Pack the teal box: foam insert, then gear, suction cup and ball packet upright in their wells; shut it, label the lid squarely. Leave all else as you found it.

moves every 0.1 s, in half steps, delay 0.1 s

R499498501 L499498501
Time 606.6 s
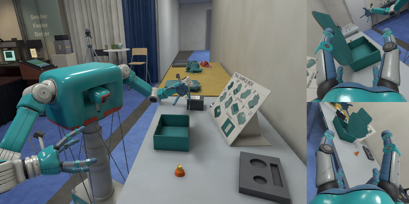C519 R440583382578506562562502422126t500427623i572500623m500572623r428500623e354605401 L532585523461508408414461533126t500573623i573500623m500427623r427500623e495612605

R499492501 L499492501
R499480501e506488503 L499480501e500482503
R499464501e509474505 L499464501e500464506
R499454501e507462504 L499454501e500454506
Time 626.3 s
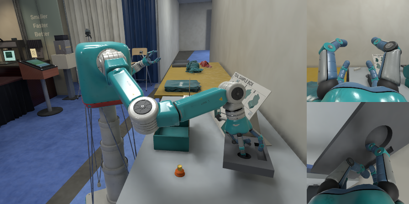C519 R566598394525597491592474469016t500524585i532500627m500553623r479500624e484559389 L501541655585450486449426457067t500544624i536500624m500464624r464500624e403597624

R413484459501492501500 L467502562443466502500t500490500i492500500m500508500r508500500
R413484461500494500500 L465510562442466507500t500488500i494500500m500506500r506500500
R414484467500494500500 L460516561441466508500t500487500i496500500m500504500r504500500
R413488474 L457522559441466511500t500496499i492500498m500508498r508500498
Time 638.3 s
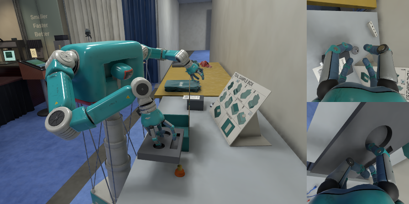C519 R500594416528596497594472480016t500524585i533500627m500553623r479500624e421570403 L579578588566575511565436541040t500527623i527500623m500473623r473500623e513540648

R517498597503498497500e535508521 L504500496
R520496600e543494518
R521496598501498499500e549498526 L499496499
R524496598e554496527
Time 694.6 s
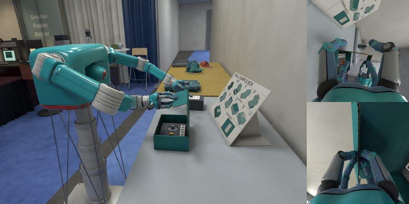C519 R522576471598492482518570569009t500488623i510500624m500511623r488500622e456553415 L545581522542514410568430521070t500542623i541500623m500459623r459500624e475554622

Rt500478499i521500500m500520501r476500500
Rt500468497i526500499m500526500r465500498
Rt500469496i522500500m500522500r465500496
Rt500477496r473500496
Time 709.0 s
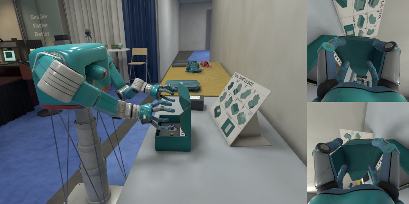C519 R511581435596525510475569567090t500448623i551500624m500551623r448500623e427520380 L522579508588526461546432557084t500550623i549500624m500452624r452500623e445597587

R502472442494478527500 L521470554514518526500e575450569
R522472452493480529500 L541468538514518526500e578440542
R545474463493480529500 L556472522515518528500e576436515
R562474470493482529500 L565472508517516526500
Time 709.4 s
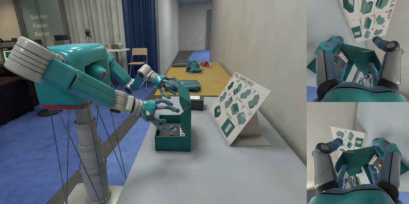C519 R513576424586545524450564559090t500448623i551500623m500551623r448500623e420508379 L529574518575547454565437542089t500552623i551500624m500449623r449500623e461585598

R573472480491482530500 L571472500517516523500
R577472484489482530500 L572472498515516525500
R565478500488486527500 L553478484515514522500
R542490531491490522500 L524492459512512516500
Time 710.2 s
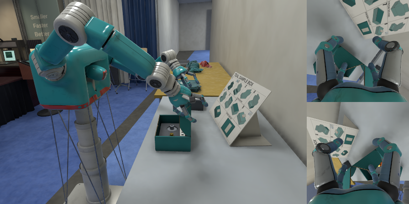C519 R535572430559574531421547538090t500448623i551500623m500551623r448500623e446489407 L546570506548575455587453516089t500552623i551500624m500449623r449500623e480560581

R507502539497496503500 L495502461
R501500520499498501500m500501500 L496498480500502500500m500499500
R499498507
Lm500497500
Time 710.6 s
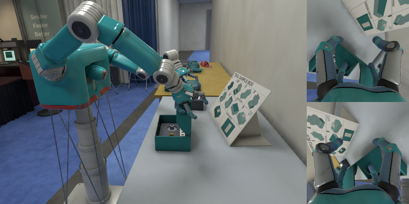C519 R537573436556577531418546535089t500448623i551500623m500550623r448500623e449488411 L546570500546577455588454512088t500552623i551500624m500450623r449500623e481558577

Rm500502500 Lm500497500
Lm500496500
R499510504501500499500m500503500 L494510500
R498532509501496499500m500503501 L492530503500494500500m500495500e485530502
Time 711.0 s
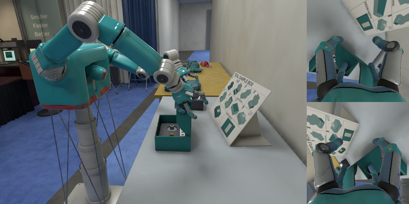C519 R537575437556577532418546534090t500448623i551500623m500551623r448500623e449489411 L545572500546577455588454512089t500552623i551500624m500449623r449500623e481559577

R486546509504492496500 L480544507496496496500
R468544508508490488500 L464542507490504491500
R452534508513488482500 L454532506484512485500
R454524506515486478500m500501500r501500500 L453524503481514482500m500499500
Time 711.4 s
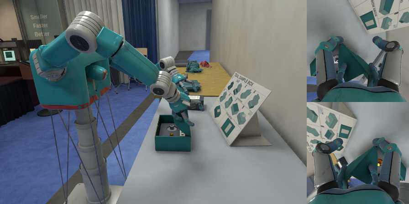C519 R530583439559569542420551530091t500448623i551500623m500552624r447500623e446500399 L538581501549569447585449512092t500552623i551500624m500447623r448500623e475571584

R459520503516484477500 L459520503478516483500
R462522503517484478500 L462522506478516483500
R463524502517484478500 L462524506478516483500m500500501r501500500
R465524500517484478500m500501499 L465526506477516484500
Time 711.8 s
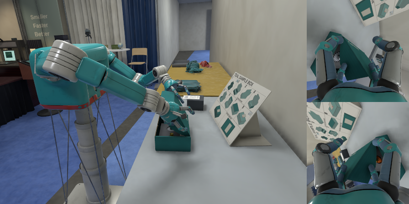C519 R522588440563553557425560527091t500448623i551500623m500552624r448500623e434521384 L530586502550552431579440511091t500552623i551500624m500447623r448500623e465582594

R464528497518486481500 L465528506480514487500m500501500
R464532497514490485500 L465530506484510491500
R463532496r501500500 L465530509490506493500
R463532493503498497500 L467530516e461526519
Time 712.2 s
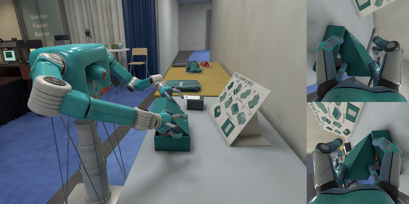C519 R516595440563543564428564528090t500448623i551500623m500552623r448500623e423539379 L524592503548542423576436512090t500552623i551500624m500449623r448500623e456589601

R472520486 L472530518
R485502478 L484528515
R494484471 L493520510r503500501
R494478465m500499500 L499514507
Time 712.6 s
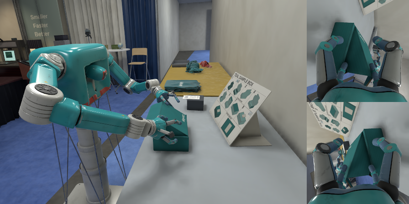C519 R512596434563542565429565528091t500448623i551500623m500553623r449500623e418540377 L520597505548541422576436513086t500552623i551500624m500452623r446500623e451592603

R496480469 Lm500495500
Lm500494500r505500500
Lm500493500
Lm500492500r506500500
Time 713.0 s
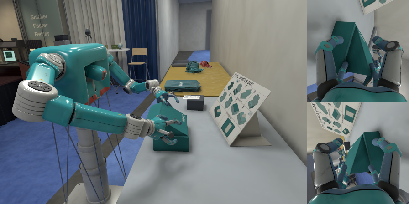C519 R511594431563542565429565528091t500448623i551500623m500552623r449500623e416538376 L520597505548541422576437513086t500552623i551500624m500453623r446500623e451592603

R500496500 Lm500491500
Lm500490500r506500500
Lm500489499
R501496501 Lm500488499r506500499
Lr506500500
Lm500487499r506500500
Lm500486499
hold
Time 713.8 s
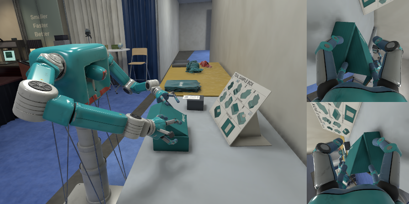C519 R511594431563542565429565528091t500448623i551500623m500552623r449500623e417538376 L520597505548541422576436513087t500552623i551500624m500452623r448500623e451592603

R499492499t500504500i495500500m500495500r504500500 Lm500485499
R487464493500502500500t500512500i487500500m500487500r512500500
R477434495i488500500r512500500 Lm500484498
R475418518497506503500t500508500i495500500m500494500r505500500 Lm500484498
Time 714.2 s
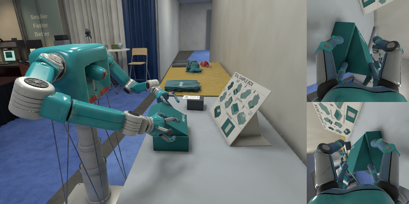C519 R509587430564542564429564528072t500457623i542500623m500543623r457500623e413533374 L520597505548541422576436513087t500552623i551500624m500451623r449500623e451592604

R481416545497510506500t500504500i497500500m500496500r504500500 Lm500483498
R481428562497510506500t500506499i490500499m500490499r510500498
R479444570496508504500t500501500i498500500m500498500r502500500 Lm500482498r503500500
R477458579497510503500t500507499i490500498m500490498r510500498
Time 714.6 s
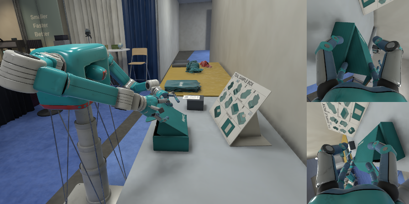C519 R504571444567547557429563533060t500463623i536500623m500536622r464500623e415514376 L520597505548541422576436514088t500552623i551500624m500451623r450500623e451592603

R473470592497512506500t500498501i503500501m500503501r497500501 Lm500481497r502500500
R470486598496512507500
R470500598495512506500i505500501 Lm500481497
R469514596495512506500e580498546 Lm500480497r501500500
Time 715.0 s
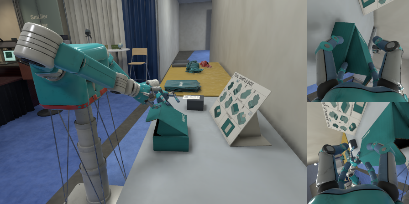C519 R497570465570551549429560537063t500461623i538500623m500538623r462500623e429502385 L520597505548540422576436514088t500552623i551500624m500450623r450500623e451592603

R470524595496512504500e590518558
R471536590496514504500
R475546586496514507500 Lm500479496r501500500
R481536562497512506500 Lr500500501
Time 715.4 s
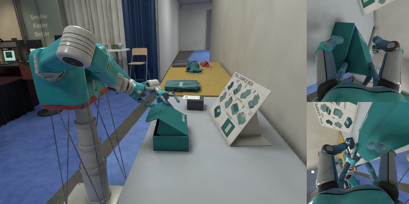C519 R491578482572556542430558542064t500461623i538500623m500538623r462500623e449509400 L520597505548540422576436514088t500552623i551500624m500450623r450500623e451592603

R493514526 Lm500479496
Lm500479496
Lm500478496r500500499
Lr500500499
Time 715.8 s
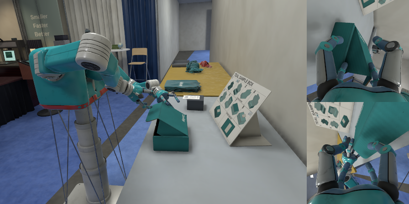C519 R490580485572557539431558543064t500461623i538500623m500538623r462500623e453511404 L520597505548540422576436514088t500552623i551500624m500450623r449500624e451592603

R503508500
R510526498
R514536499499498501500 Lm500477495r499500500
R515536498
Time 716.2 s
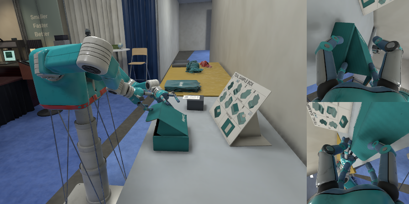C519 R493587485572557539430558542064t500461623i538500623m500538623r462500623e454515404 L520597506548540422576436514089t500552623i551500624m500450623r449500623e451592603

R518530498i501500500
R524526498 Lm500476495
R530520497i503500501
R535516497
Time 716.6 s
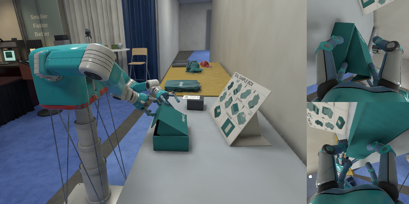C519 R498592484572558539430558542064t500461623i535500622m500538623r462500623e455519404 L520597505548540422576436514089t500552623i551500624m500450623r448500623e451592603

R525520499i505500502e506512505
R504528501i506500502e506522508 Lm500475495
R492532500i507500502
R490530499i507500502
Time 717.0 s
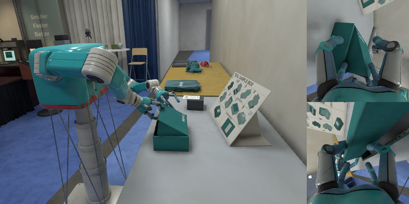C519 R498597485572557540430558542065t500460624i536500623m500538623r462500623e456524406 L520597506548540422576436514089t500552623i551500624m500449623r448500623e451592603

R494518500i507500501 Lm500475494
R499508499t500502500i507500501
Rt500502499
Rt500503499i506500500
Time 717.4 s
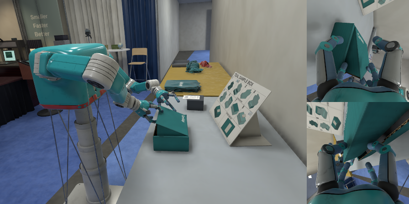C519 R497600485572557540430558542065t500460623i539500624m500538623r462500623e456526406 L520597506548540422576436514089t500552623i551500624m500449623r448500623e451592603

hold
R501498499495504509500 L498506509m500475494
R501500499488508522500 L499494516m500474494
R501498501484510529500t500503500 L501478528
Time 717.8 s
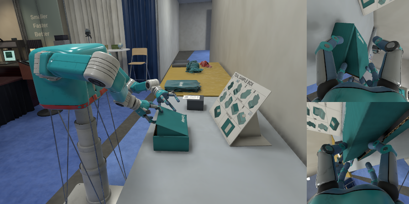C519 R497601485568564535427554542064t500461623i541500623m500538623r462500623e457522409 L520596507548541423576436513097t500552623i551500624m500442622r448500623e451591605

R499498501483510533500i502500500 L505462542m500482495e508486532
R493500505485510535500 L506450544m500508502e510484534
R492506506485512535500i496500500 L503454538m500520505e510482531
R492514506486512533500 L501468525m500521505e507486522
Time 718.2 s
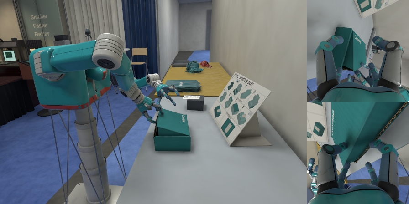C519 R496602485550584520418538543065t500460623i542500623m500538623r462500623e462509420 L521587516548542423576436512100t500552623i551500624m500438622r448500623e453588612

R492520506490514529500i496500500 L500486511e503494508
R493528505492512520500 L501494501
R496534502t500505499r497500500 Lm500503500
R497528500t500506499
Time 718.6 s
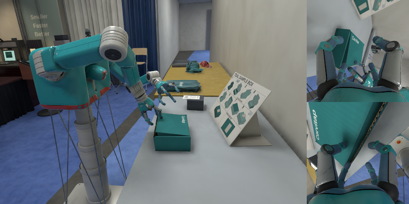C519 R494608486541590513417531547065t500460623i539500623m500538623r463500623e464508429 L521586517548542423576436512091t500552623i551500624m500447623r448500623e453587613

R499516499r496500500
Rr499500500
R497500500
Rt500503500
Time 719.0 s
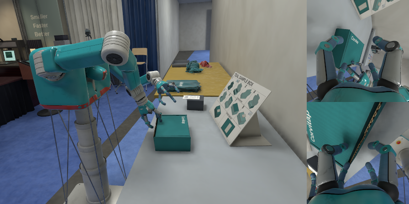C519 R495610486541590513417531547063t500462623i539500623m500538623r461500623e465510429 L521586517548542423576436512090t500552623i551500624m500448623r448500623e453587613

hold
Lm500501500r501500500
R494478497t500502500 L503494527500492500500t500491500i492500500m500509500r510500500
R491446492r501500500 L509488570500476497500t500489500i489500500m500512500r512500500
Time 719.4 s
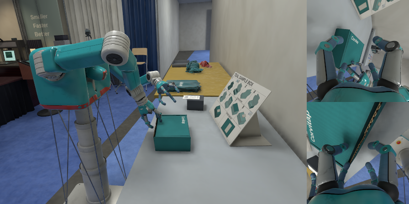C519 R494608485540591513417530547061t500464623i539500623m500538623r461500623e465509428 L522586521552542426575436516082t500547623i548500624m500452623r453500623e453588614

R488424492508494494500t500498500 L511484597500468497500t500490500i489500500m500512500r512500500e451514539
R487424493519488485500 L509484603500468497500t500491500i488500500m500512500r512500500e446514538
R497432492526480478500t500497500 L507486602501470496500t500495500i495500500m500504500r504500500e446512538
R510440492531474472500 L506488600500470497500t500491498i486500497m500513497r513500497
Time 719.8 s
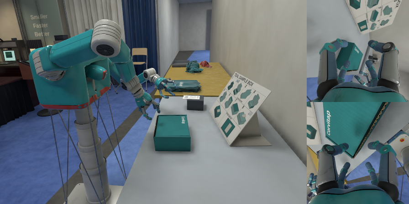C519 R493594484548584527416533543063t500462623i539500623m500538623r461500623e458502415 L525583542567540438568434531061t500538623i537500624m500463623r464500623e441590623

R531446496530468468500 L503490603498470496500t500497500i495500500m500504500r504500500
R551452495525464466500 L500490603498470496500t500496500i497500500m500504500r503500500e445504534
R573460497517458470500 L497490603500472497500t500490498i486500496m500513497r513500497e443504529
R592472500505454474500 L493492602500472497500t500498500i501500500m500500501r500500501e445502528
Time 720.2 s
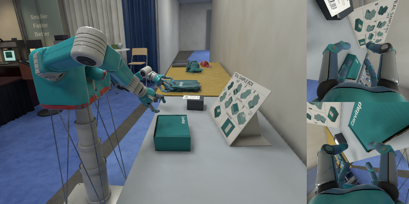C519 R507583484552562558416548524064t500461623i539500623m500538623r461500623e450508401 L525582568582538456557433548042t500529622i526500622m500474622r474500621e429591631

R599484507494452483500 L490496602500472497500t500493498i489500497m500511497r511500497e440500527
R598494514485450492500 L488498602500474497500t500504502i507500502m500494502r494500502e439500523
R584500520477452501500 L482498600497474497500
R566506525472454510500 L476502600497472497500
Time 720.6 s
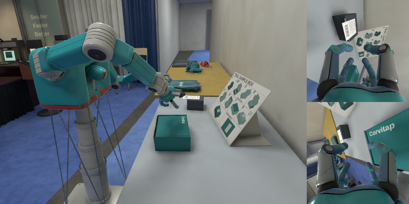C519 R525583487534567566416553491064t500461623i539500623m500538623r461500623e459503418 L523582588589536471546433558045t500530623i528500622m500472623r472500623e416590636

R541502521478468509500 L468506598500472497500e428504505
R516496509489488503500 L460512594500470497500r498500500
L447518579497470497500
L434526567499470499500
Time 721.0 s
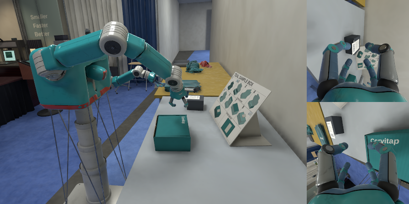C519 R530583489522574563416547473064t500461623i539500623m500538623r461500623e464502431 L514585609593534490532433567049t500532624i531500623m500469623r469500623e399592636

L445524545499478499500e427516461
L475510518499490499500e469512474
Le494504492
hold
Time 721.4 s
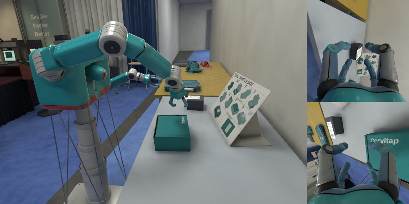C519 R530583489522574563416548473064t500461623i539500623m500538623r461500623e464502431 L507589615594534500524434571049t500532624i531500623m500469623r468500623e389594631

hold
hold
R497498500
hold
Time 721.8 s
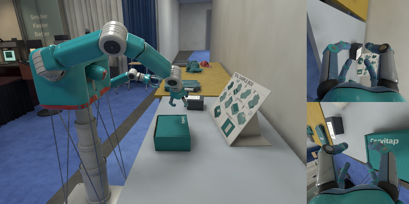C519 R530584489522574563416548473064t500461623i539500623m500538623r461500623e464502431 L507589615594534500524434571049t500532624i531500623m500469623r468500623e389594631

R497496500
hold
hold
hold
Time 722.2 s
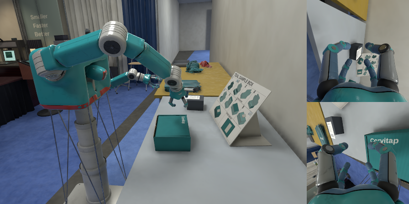C519 R530583489522574563416548473064t500461623i539500623m500538623r461500623e464502431 L507589615594534500524434571049t500532624i531500623m500469623r468500623e389594631

B501500495
B502500481
L500496500 B504500462
R497496497 L500496497 B505499448
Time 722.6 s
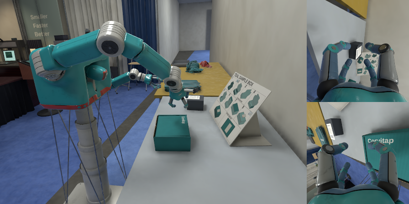C519 R529583482526574562415548478064t500461623i539500623m500538623r461500623e460502427 L513589609594534495528434569049t500532624i531500623m500469623r468500623e396594631

B506498441
B506496442
B505494454
R499498501 B503493471
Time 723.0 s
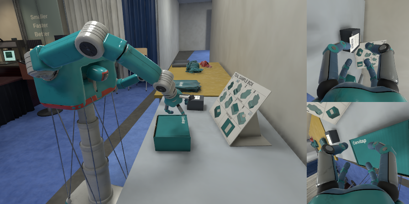C519 R523583460536574557412548493064t500461623i539500623m500538623r461500623e446502418 L530589587592534479539434564049t500532624i531500623m500469623r468500623e418594629

hold
R499496504 L496496504
hold
hold
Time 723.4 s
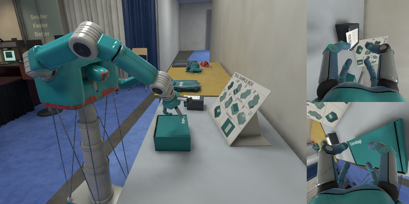C519 R522583458537574556412548494064t500461623i539500623m500538623r461500623e445502417 L530589586591534477540434563049t500532624i531500623m500469623r468500623e420594629

hold
hold
hold
L517530494497500486500 B500500500
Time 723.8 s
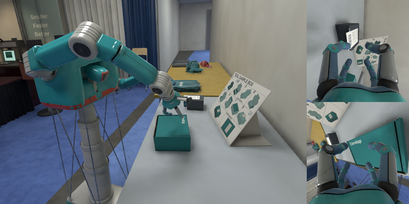C519 R522583458537574556412548494064t500461623i539500623m500538623r461500623e444502417 L531589585592532477539433563049t500532624i531500623m500469623r468500623e420594629

L536564484493500475500
L539574481493500472500
R500498500 L539568481495500473500
L537546483495502482500
